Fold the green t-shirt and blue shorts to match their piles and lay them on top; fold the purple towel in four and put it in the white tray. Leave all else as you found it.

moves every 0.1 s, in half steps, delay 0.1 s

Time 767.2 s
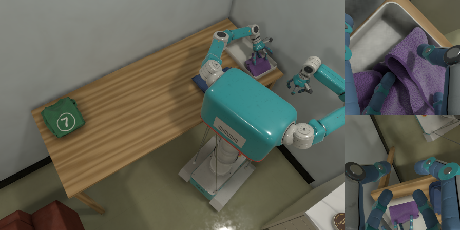C562 R671826457500600500416500555042t500472624i528500623m500528623r472500623e720788408 L657875553546572448532432434041t500532623i575500622m500477623r425500623e572820543

Lr486500491
hold
hold
hold
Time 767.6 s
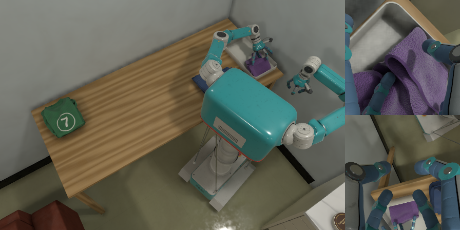C562 R671826457500600500416500555042t500472624i528500623m500528623r472500623e720788408 L657875553546572448532432434049t500539623i575500622m500477623r411500614e572820543

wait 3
L498500500
L498504500
L496508500
L496510500
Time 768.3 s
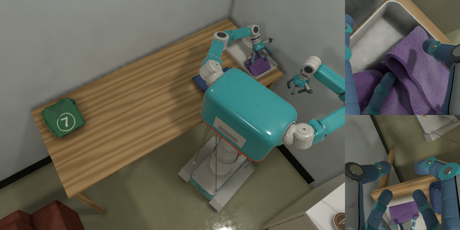C562 R671826457500600500416500555042t500472624i528500623m500528623r472500623e720788408 L657876554546572448532432434049t500540623i575500622m500477623r409500613e573821543

L496508498
L496504498
L498502496
L499500492
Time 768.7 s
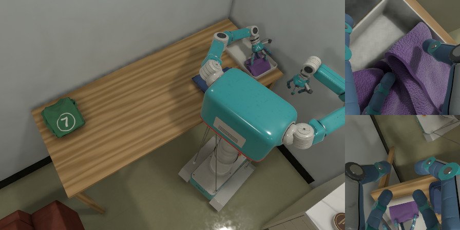C562 R671826457500600500416500555042t500472624i528500623m500528623r472500623e720788408 L657878554546572448532432434049t500540623i575500622m500477623r409500613e573822543

L501500488
L503500488
L505498484
L508498479
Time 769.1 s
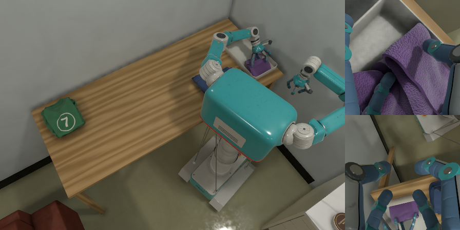C562 R671826457500600500416500555042t500472624i528500623m500528623r472500623e720788408 L657879551546572448532432434049t500540623i575500622m500477623r409500613e572822543

L508498481
L508498481
L507498485
L503498488
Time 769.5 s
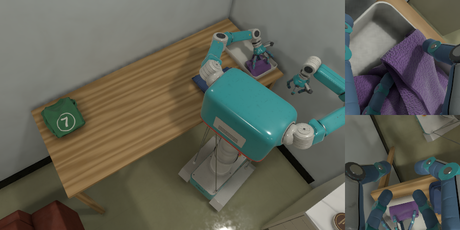C562 R671826457500600500416500555042t500472624i528500623m500528623r472500623e720788408 L659879548546572448532432434049t500540623i575500622m500477623r409500613e572823543

hold
L500496498
hold
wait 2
L499498494
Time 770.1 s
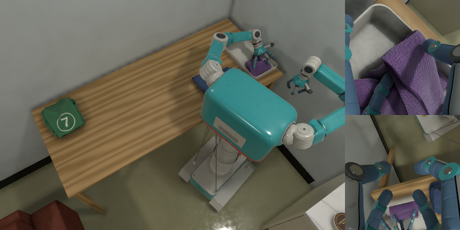C562 R671826457500600500416500555042t500472624i528500623m500528623r472500623e720788408 L660879547546572448532432434049t500540623i575500622m500477623r409500613e572823543

L503498492
L505498488
L507498485
L505498484
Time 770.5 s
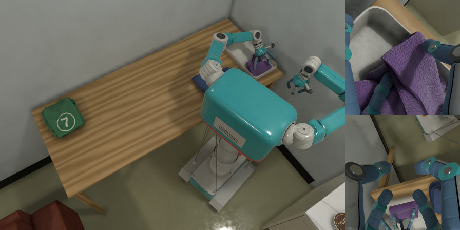C562 R671826457500600500416500555042t500472624i528500623m500528623r472500623e720788408 L661879545546572448532432434049t500540623i575500622m500477623r409500613e572823543

L505498484
L505498486
L503500490
L501498494
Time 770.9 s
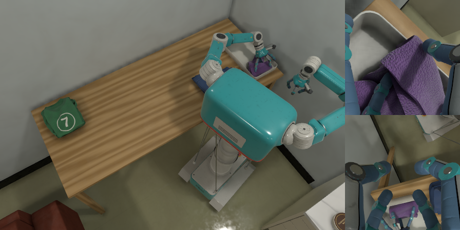C562 R671826457500600500416500555042t500472624i528500623m500528623r472500623e720788408 L662879542546572448532432434049t500540623i575500622m500477623r409500613e571823543

Le500494502
hold
hold
hold
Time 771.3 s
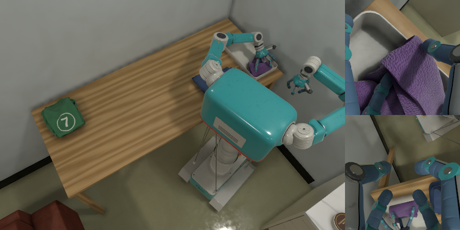C562 R671826457500600500416500555042t500472624i528500623m500528623r472500623e720788408 L662880542546572448532432434049t500540623i575500622m500477623r409500613e572822543

hold
Lt500491500
Lt500484503
L500498498t500488504
Lt500485502
Lt500480497
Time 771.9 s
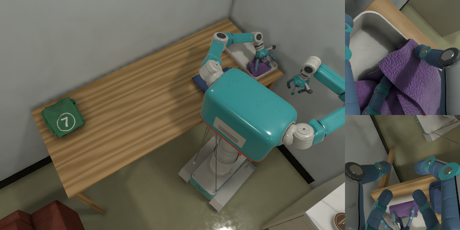C562 R671826457500600500416500555042t500472624i528500623m500528623r472500623e720788408 L662880542546572448532432434037t500527626i575500622m500477623r409500613e572822543

hold
Lt500489497
hold
hold
